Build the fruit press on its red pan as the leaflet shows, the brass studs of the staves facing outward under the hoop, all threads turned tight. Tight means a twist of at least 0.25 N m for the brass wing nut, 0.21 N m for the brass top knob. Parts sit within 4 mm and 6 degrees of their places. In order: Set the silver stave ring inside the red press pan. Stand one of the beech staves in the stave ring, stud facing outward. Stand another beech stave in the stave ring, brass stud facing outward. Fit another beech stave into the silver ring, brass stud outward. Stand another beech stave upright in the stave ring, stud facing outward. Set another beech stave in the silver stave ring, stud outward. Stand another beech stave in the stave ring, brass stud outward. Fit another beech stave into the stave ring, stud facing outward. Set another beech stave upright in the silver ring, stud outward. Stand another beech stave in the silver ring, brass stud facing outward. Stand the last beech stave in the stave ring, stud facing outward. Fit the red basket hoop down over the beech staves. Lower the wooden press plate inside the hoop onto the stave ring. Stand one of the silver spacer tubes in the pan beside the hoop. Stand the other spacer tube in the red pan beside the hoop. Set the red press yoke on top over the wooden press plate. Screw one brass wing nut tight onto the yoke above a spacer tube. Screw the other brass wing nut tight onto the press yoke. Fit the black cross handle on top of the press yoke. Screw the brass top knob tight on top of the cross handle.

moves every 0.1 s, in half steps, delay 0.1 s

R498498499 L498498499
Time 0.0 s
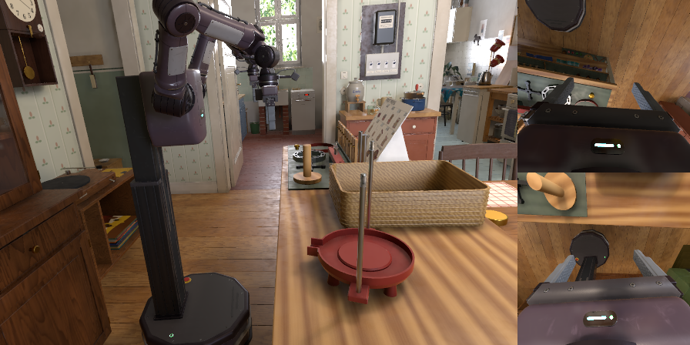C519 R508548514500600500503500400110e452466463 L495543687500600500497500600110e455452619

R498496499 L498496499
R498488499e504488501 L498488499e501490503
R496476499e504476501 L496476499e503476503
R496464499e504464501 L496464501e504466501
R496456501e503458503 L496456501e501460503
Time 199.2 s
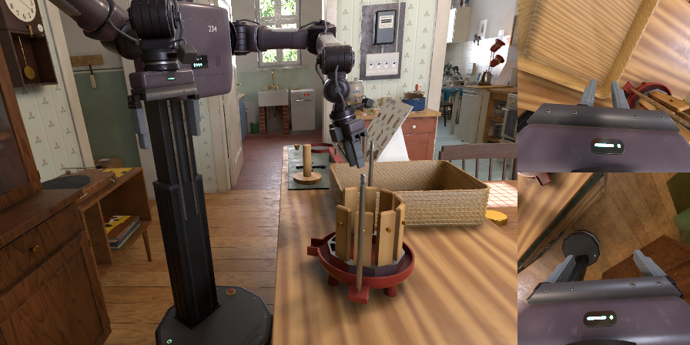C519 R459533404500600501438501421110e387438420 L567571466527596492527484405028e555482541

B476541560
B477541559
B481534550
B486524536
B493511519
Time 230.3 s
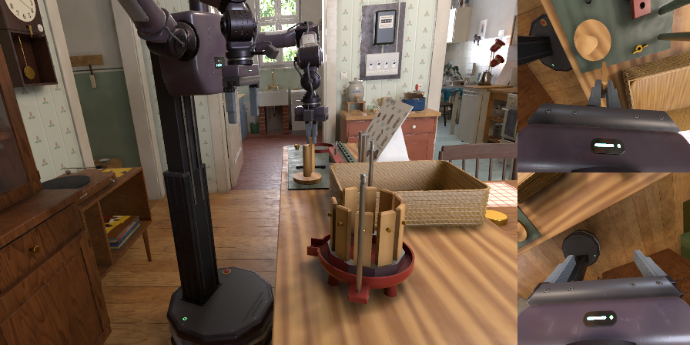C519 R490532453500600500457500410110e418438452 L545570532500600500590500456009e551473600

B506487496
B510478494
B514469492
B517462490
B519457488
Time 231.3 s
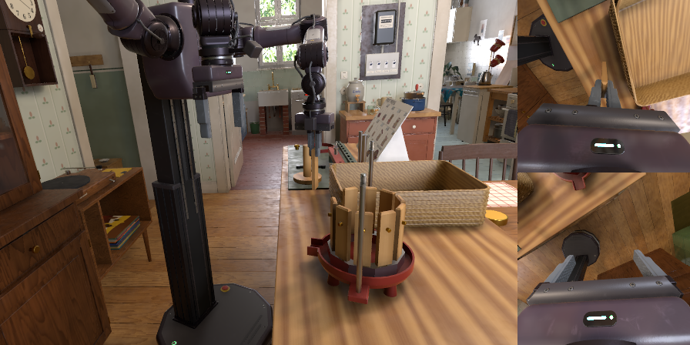C519 R479532411500600500451500413110e408439415 L540570486500600500586500450009e551473553

B522448486
B521452487
B519456488
B517462490
B514469491
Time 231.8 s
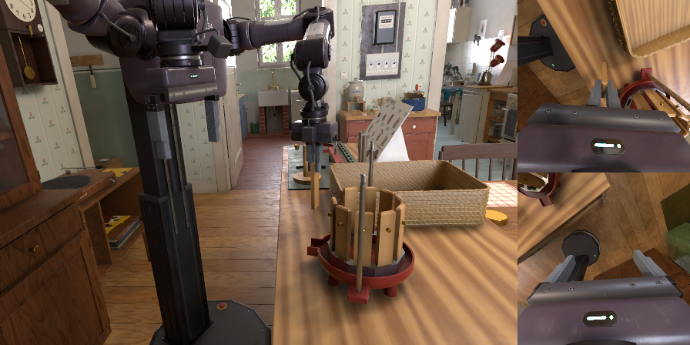C519 R469533378500600500446500416110e398438387 L533570450500600500584500445009e548473518

B510477493
B507484496
B503492498
hold
hold
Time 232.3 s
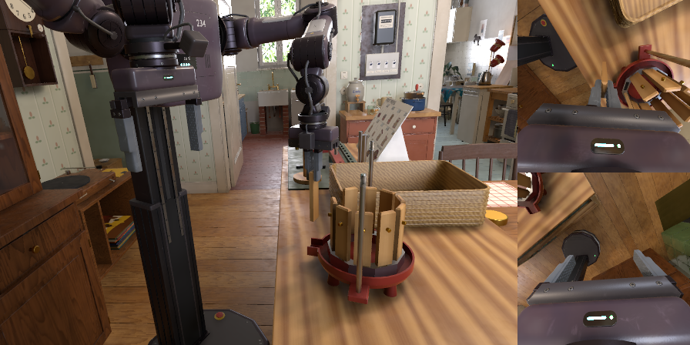C519 R464532365500600500445500417110e393438375 L530570435500600500582500443009e547473503

hold
hold
hold
hold
hold
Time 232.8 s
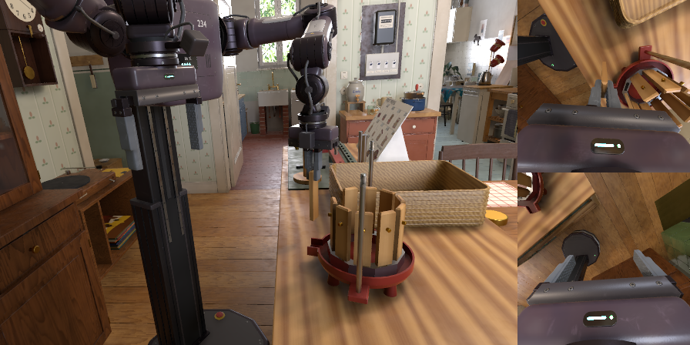C519 R464532366500600500445500417110e393438375 L530570436500600500582500443009e546473502

hold
hold
L499490496e493486485
L502478484500502500500e489470477
L506466466500504500500e482470466
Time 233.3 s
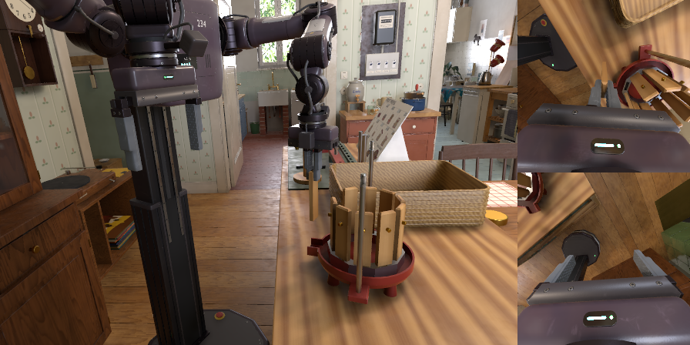C519 R464532366500600500445500417110e393438375 L530569435500600500582500443009e546472502

L507460450500506500500e474466455
L516466436500508500500e464470440
L528478427498508499500e458482434
L531504437498506499500e461510437
L527524452498506499500
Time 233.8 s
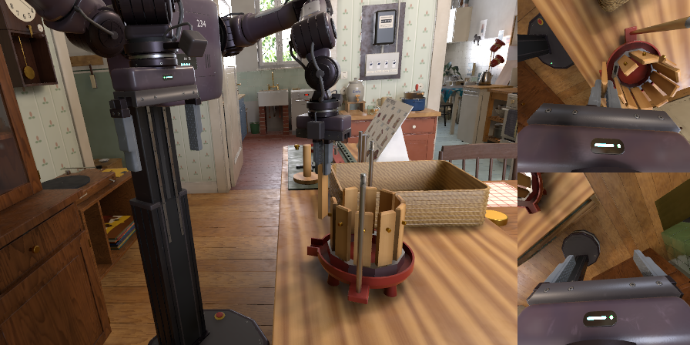C519 R464532365500600500445500417110e393439375 L534561419500600500579500438009e538464489

L518532474
L506526494
L501514504
L498504506500502500500
hold
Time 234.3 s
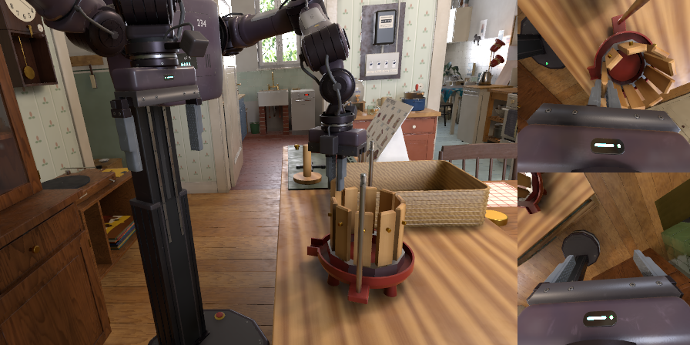C519 R464532365500600500445500417110e393438375 L538568412500600500577499436009e533469482

hold
L502504501
L503510499
L502512501
R499498504 L501508504
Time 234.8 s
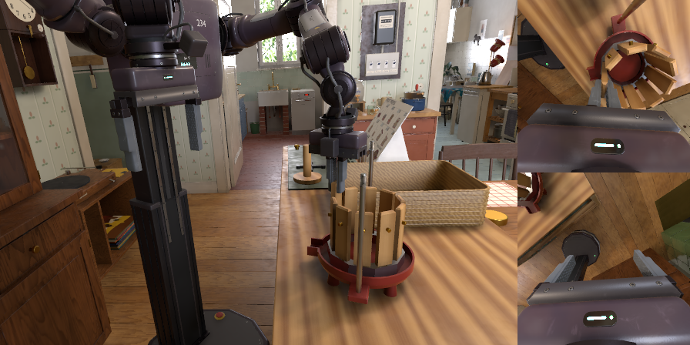C519 R464532365500600500445500417110e393438375 L539569411500600500576500435009e533470481

L500508506
L498508506
L499506504
hold
hold
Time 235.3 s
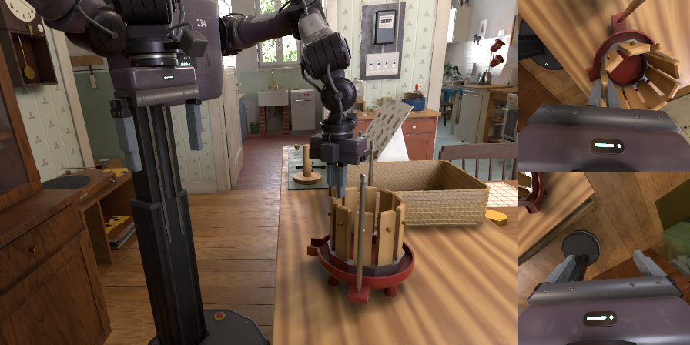C519 R464532365500600500445500417110e393438375 L539572411500600500576500436009e533472480

hold
L499506504
L499514504
L499518504
L499516504
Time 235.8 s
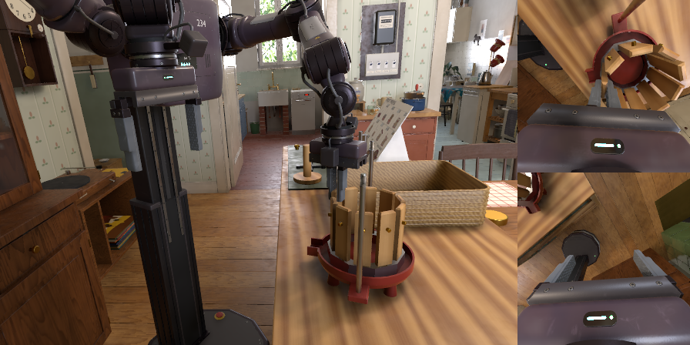C519 R464532365500600500445500417110e393438375 L539574411500600500577500436009e532473480

L499508504
hold
hold
L499500504500500500517
hold
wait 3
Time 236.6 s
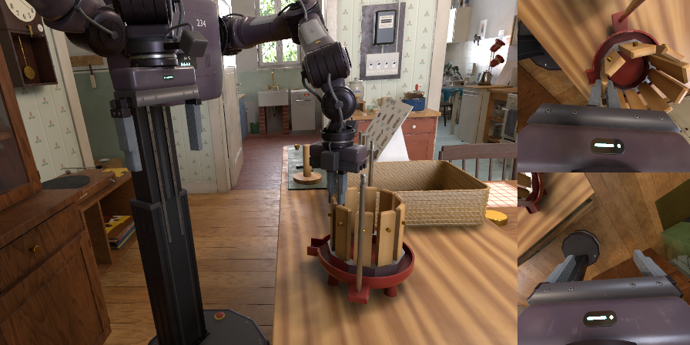C519 R464532365500600500445500417110e393438375 L539576411500600500577500436009e532475479

hold
hold
hold
L499490504
L499476504
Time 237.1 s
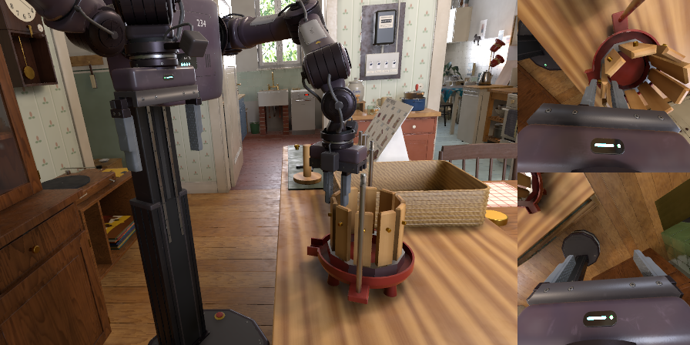C519 R464532365500600500445500417110e393438375 L539576411500600500577500436026e532475479

L501464509
L505458517500498500500
L511460536500494500500
L519464560500492500500
L530468583500488500500
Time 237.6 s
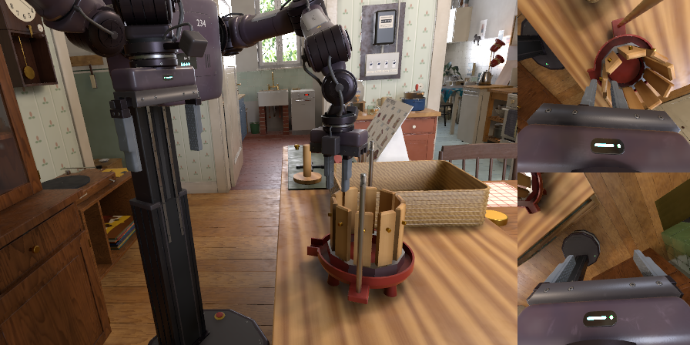C519 R464532365500600500445500417110e393438375 L540567414500600500578500437026e536469484

L534470601500486500500
L536474613500484500500
L538482615500482500500
L535498612500482500500e523496595
L533516611502478501500e516502593
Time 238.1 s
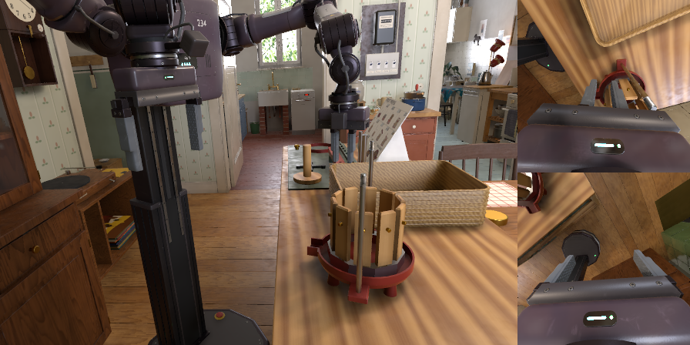C519 R464532366500600500445500417110e393438375 L550560441501600500586499449026e548464511

L531534609502474501500e511514589
L528550606499472502500e506526585
L525556598500472500500e501526575
L521548584500472500500
L517536565500476500500
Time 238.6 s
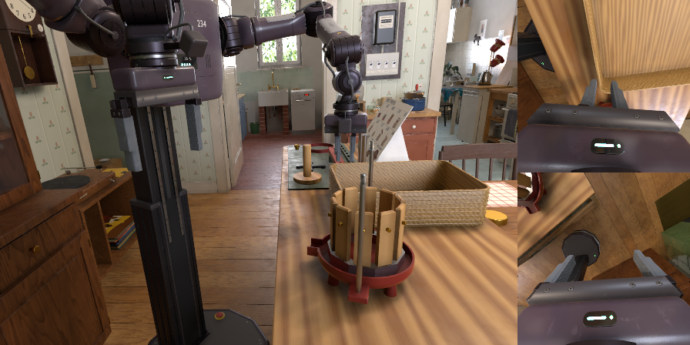C519 R464532365500600500445500417110e393439375 L559570470500600500596500471026e551468536

L511524546500482500500
L505512527500490500500
hold
hold
hold
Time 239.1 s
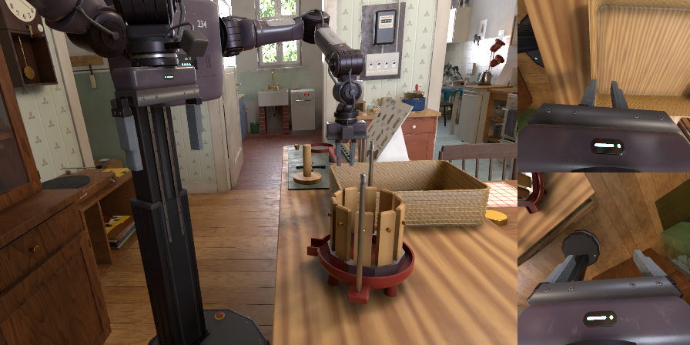C519 R464532366500600500445500417110e393439375 L562576481500600500599500485026e550471545

hold
hold
hold
L497500501
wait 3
B499503504
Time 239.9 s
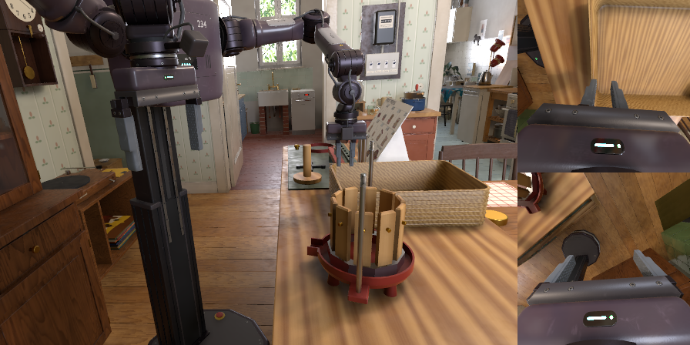C519 R464532365500600500445500417110e393439375 L562576481500600500599500485026e550471545

B496511517
B492521535
B489530550
L503500516 B487536559
B486537560
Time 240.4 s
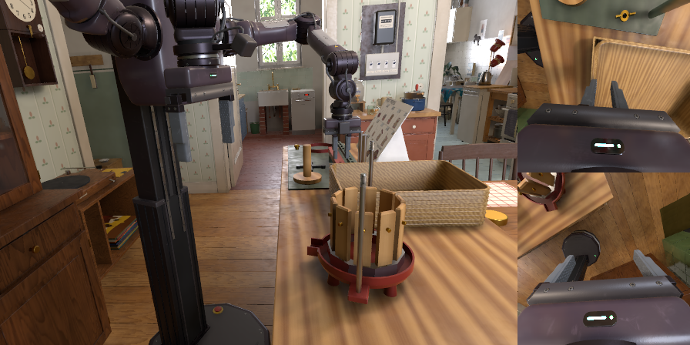C519 R485532384500600500457500410110e413438384 L565576512500600500600500499026e544471575

B487534555
B490527544
L492494487503500499500 B493517528
L495496485 B497505511
hold
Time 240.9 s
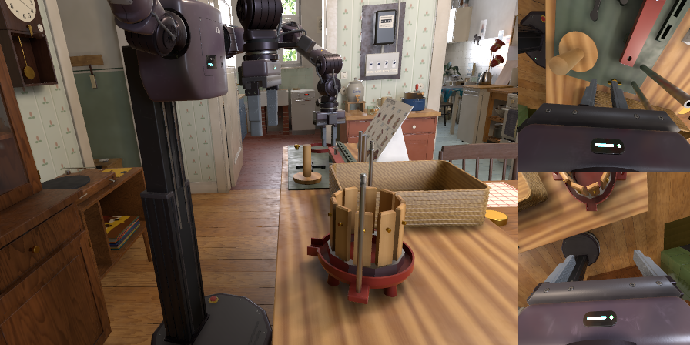C519 R502532408500600499470499404110e431439395 L563576546500600500599500514026e534471602

hold
hold
hold
hold
hold
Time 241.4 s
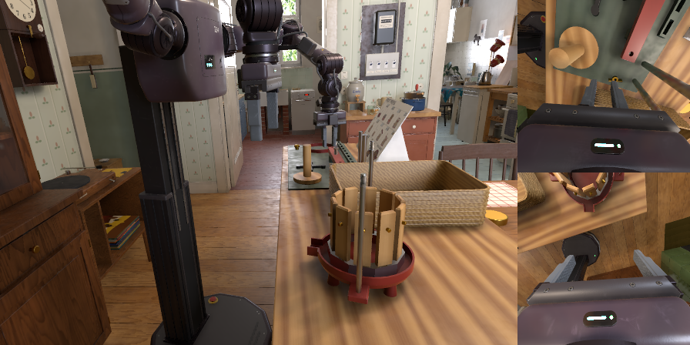C519 R502533405500600500470500405110e431439395 L564576543500600501599500513026e534471602

hold
hold
hold
L502498513
L506500536500498500500
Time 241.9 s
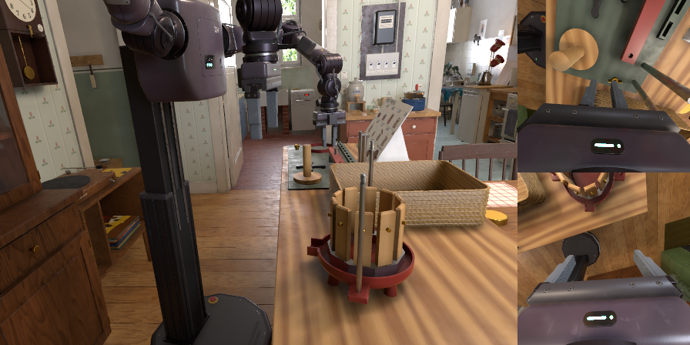C519 R502532406500600500470500405110e431439395 L564576544500600500599500513026e534471602

L511500563500492500500
L517500584500484500500
L521500603500478500500
L523500614500472500500e461498550
L526498618500466500500
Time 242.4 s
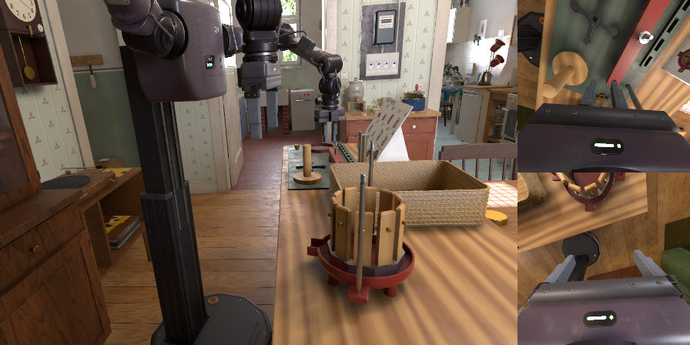C519 R502532406500600500470500405110e431439395 L569577565500600501596500527026e527472613

L529500614500462500500
L530508613500462500500e473522529
L533516611501464498500
L529526614503468499500
L524532612500472500500
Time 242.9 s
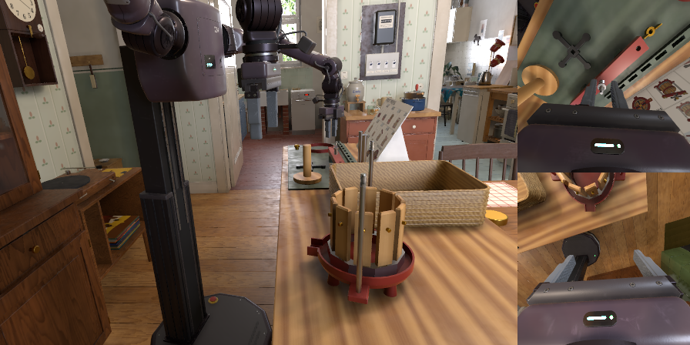C519 R502532406500600500470500405110e431439395 L578579597500600500581500558026e517475623

L509534612500474500500
L495534611501478498500
L480534612501482498500
L468532609501484498500
L460530607503484499500
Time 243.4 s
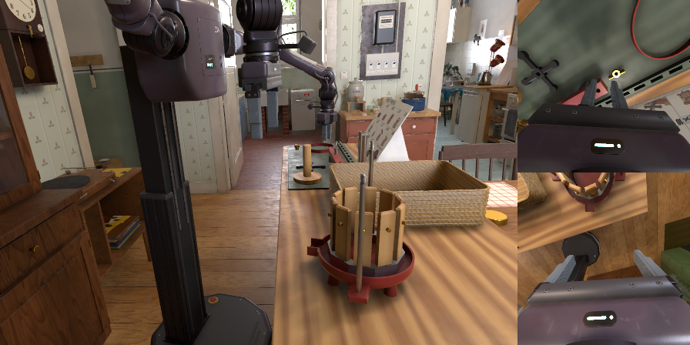C519 R502532406500600500470500405110e431439395 L578589629500600500567500575026e515480626

L456530601502486501500
L460528583500488500500
L467524563501490498500
L478522537
L488520517
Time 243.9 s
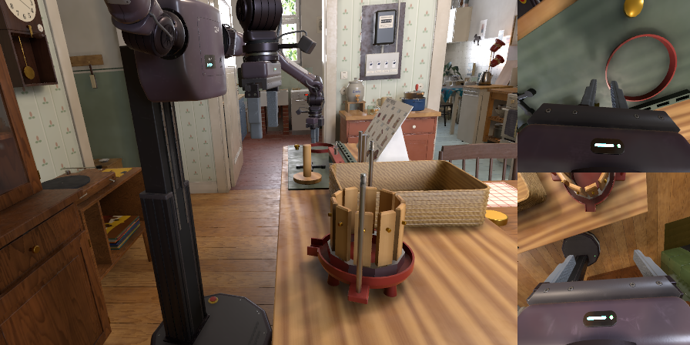C519 R502532406500600500470500405110e431439395 L568598652500600500557500582026e510484629

L494510504
L498502499500500500500
hold
hold
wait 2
L497496497
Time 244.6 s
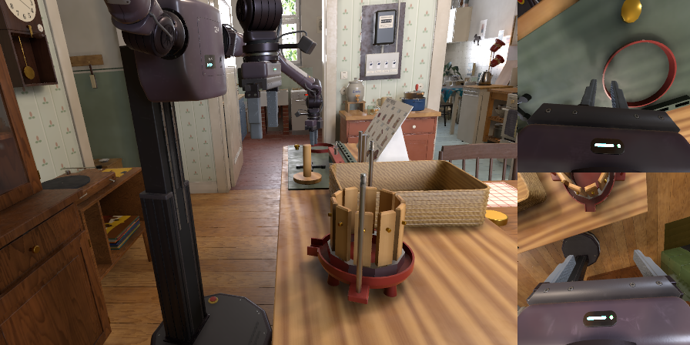C519 R502532406500600500470500405110e431439395 L568600654500600500558500582026e511486628

hold
L497496497
hold
hold
L496514501
L493530502
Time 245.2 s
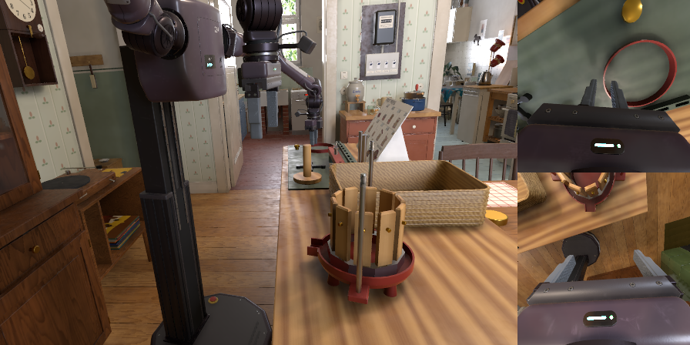C519 R502532406500600500470500405110e431439395 L568600653500600500557500582026e511486628

L494536500
L496532499
L496518499
hold
hold
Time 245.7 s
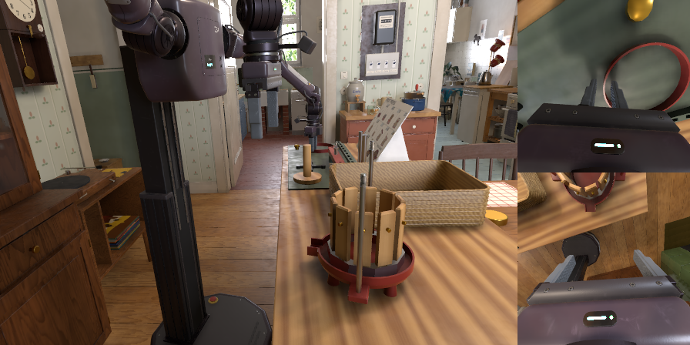C519 R502532406500600500470500405110e431439395 L567609654500600500558500582026e514491625

hold
hold
L498498499500500500474
hold
hold
hold
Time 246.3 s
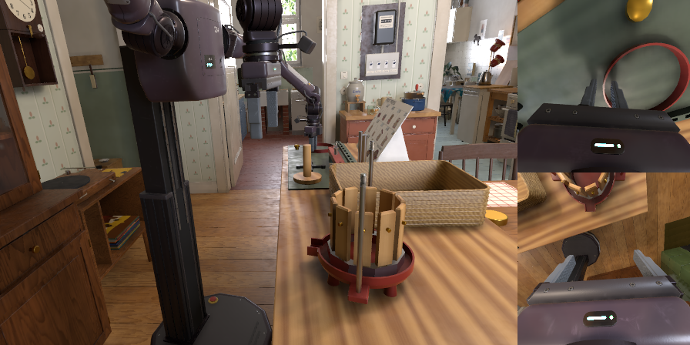C519 R502532406500600500470500405110e431439395 L567609654500600500558500582026e514491625

hold
hold
hold
hold
L499488497
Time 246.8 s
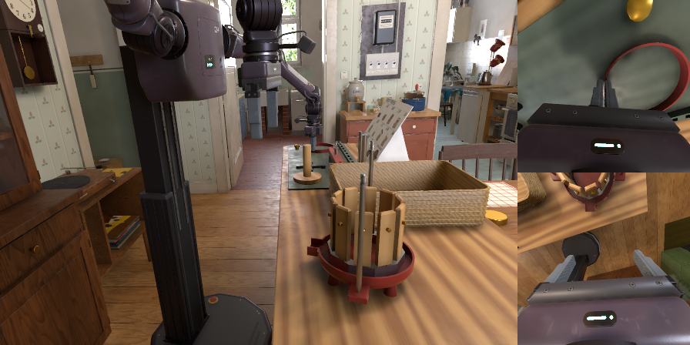C519 R502532406500600500470500405110e431439395 L567609654500600500558500582003e514491625

L499472497
L507452487500502500500
L521434469501506498500
L536422447503512499500
L545422427502518501500
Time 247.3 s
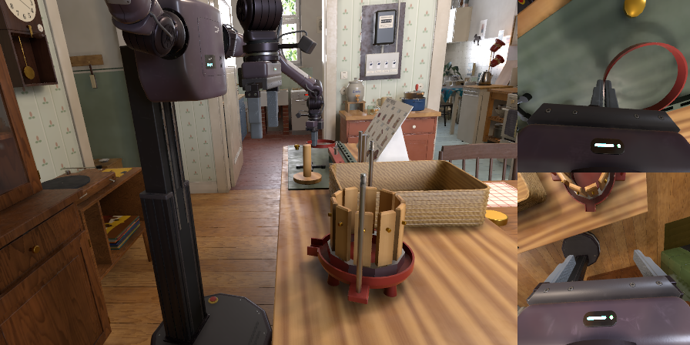C519 R502532406500600500470500405110e431439395 L570599651500600500559500581003e512485628

L547426410500520500500
L544432401500520500500
L532438397500522500500
L518442390500522500500
L500446387500522500500
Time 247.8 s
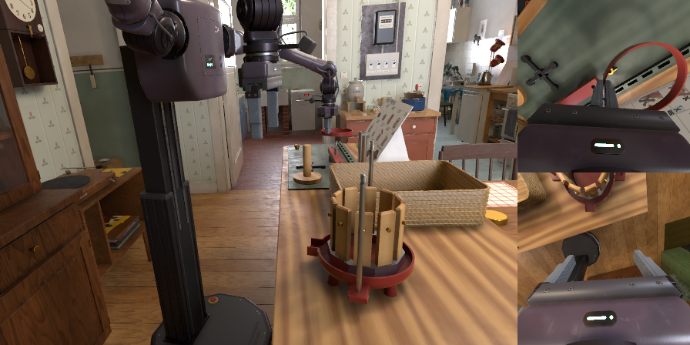C519 R502532406500600500470500405110e431439395 L582580626500600500573500568003e514479626

L488452383501524498500e506480494
L478456384499526497500e506480494
L467458384498528499500e509486493
L459458388500528500500e512488489
L455458388500528500500e519488483
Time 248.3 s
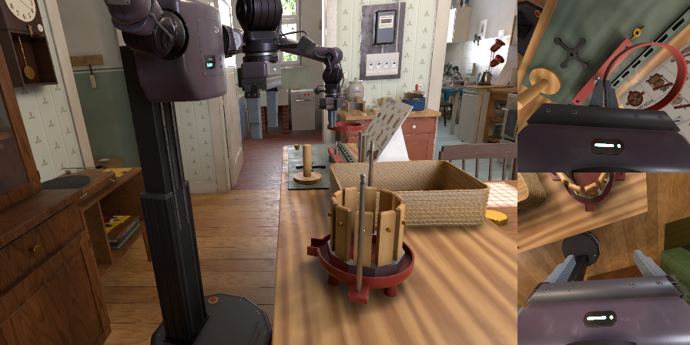C519 R502532406500600500470500405110e431439395 L578568595500600500587500549003e515474626

L450458391500530500500e522488480
L444460393500532500500e526474473
L441464396500534500500e532464465
L437474397500534500500e536470460
L434490394498532499500e539466450
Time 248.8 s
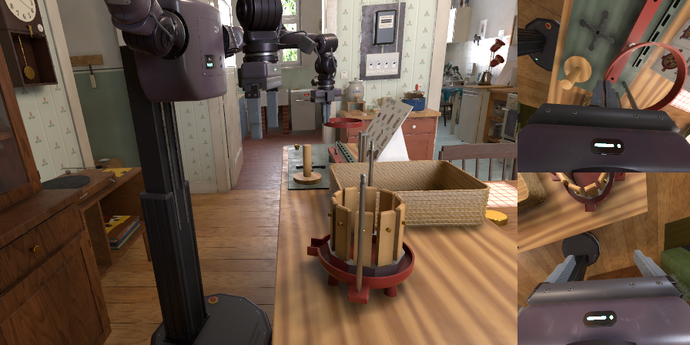C519 R502532406500600500470500405110e431439395 L564557565500600501598499521003e520468620

L435510396497530501500e545474438
L439530402500528500500e552492425
L443548403500524500500
L451556411498518499500
L462558423498510499500
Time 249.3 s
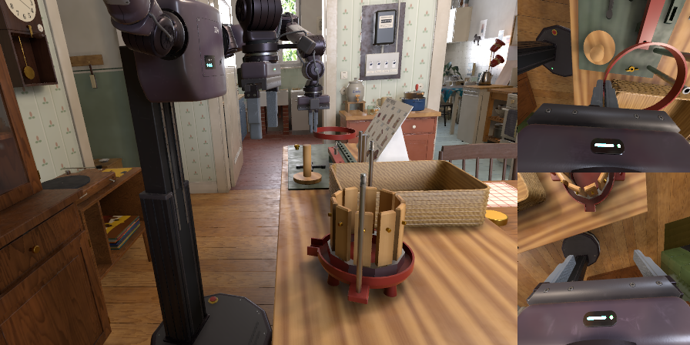C519 R502532406500600500470500405110e431439395 L546563536500600501600500493003e533464602

L472548441498504499500
L482534460
L490518480
hold
hold
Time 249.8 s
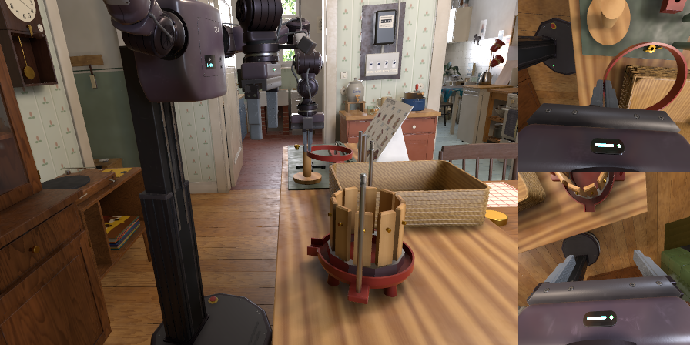C519 R502532406500600500470500405110e431439395 L540575521499600501599501488003e540471587

L499498504
hold
hold
hold
L501498504499500497500
L500498506
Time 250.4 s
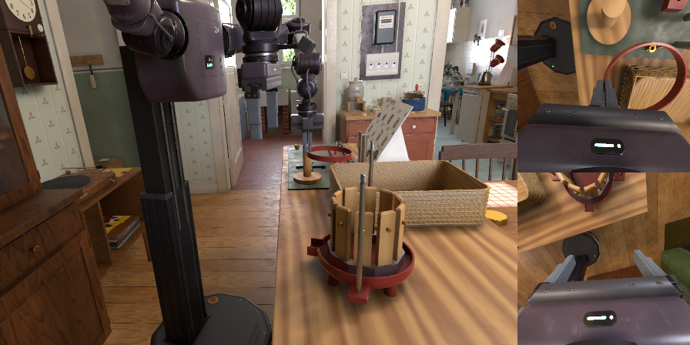C519 R502532406500600500470500405110e431439395 L540575521500600500599500488003e540471587

hold
hold
hold
hold
B500496502
B501488506
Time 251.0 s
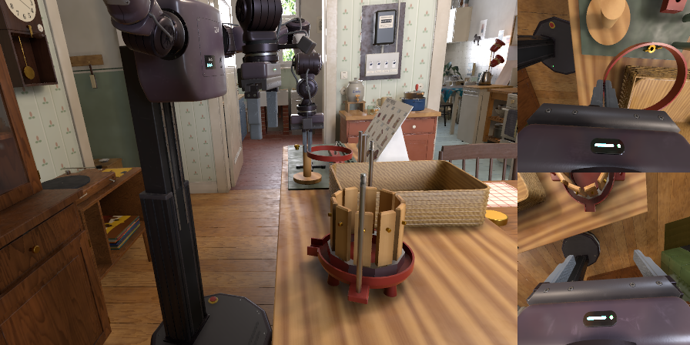C519 R502532406500600500470500405110e431439395 L540575522500600500599500488003e540471587

B502479511
B503471515
B503463518
B504457521
L497498497 B505452524
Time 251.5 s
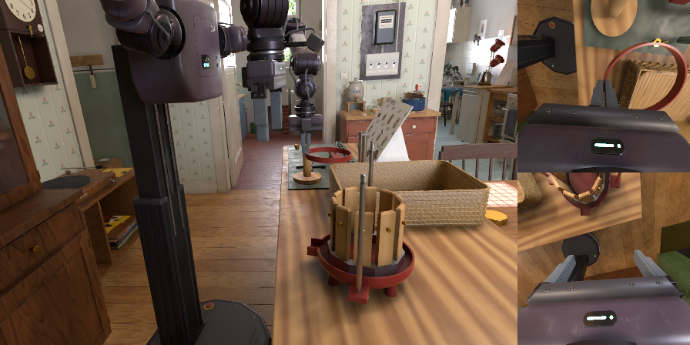C519 R504532397500600500474500403110e434439383 L537575515500600500600500492003e534471579

B505448526
B505446528
B506445529
B506445528
B506445527
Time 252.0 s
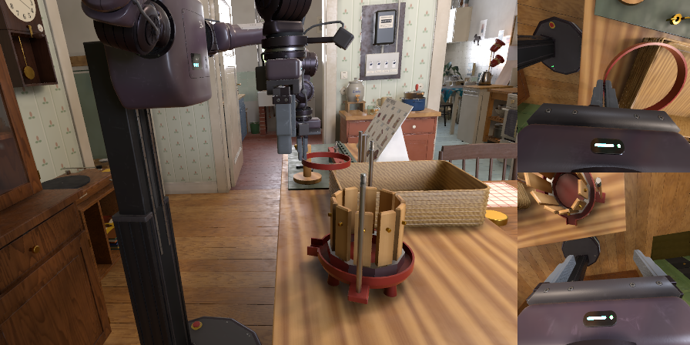C519 R511532376500600500485500401110e443439355 L531575496500600500600500503003e522471561

B505448526
B504452525
B504458522
B504464519
B503470515
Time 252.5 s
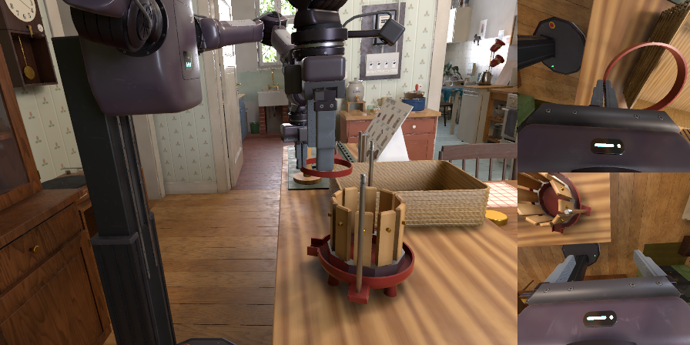C519 R520533356500600500494500400110e454439329 L528575477500600500599500513003e512471542

B502478511
B501487507
B500495503
hold
hold
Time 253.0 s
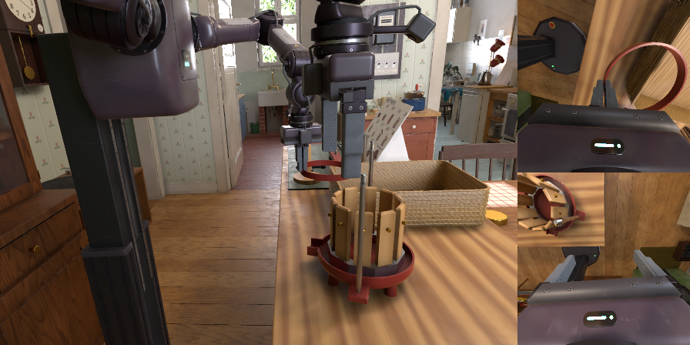C519 R524533349500600500498500400110e459439319 L528575471500600500599500516003e509471535

hold
hold
hold
hold
hold
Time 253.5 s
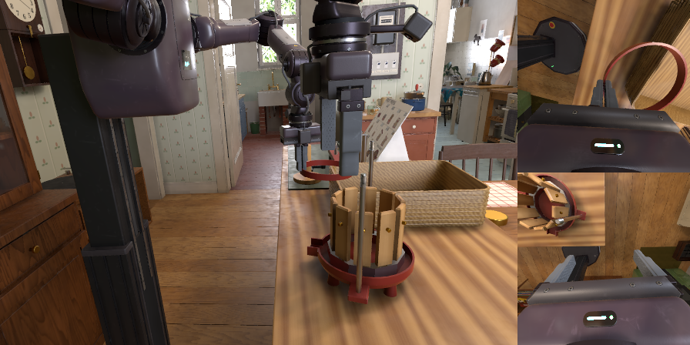C519 R524532350500600500498500400110e459439320 L528575472500600500599500516003e509471534

hold
hold
L492492493501508498500
L485484478501518498500
L473474456500528500500
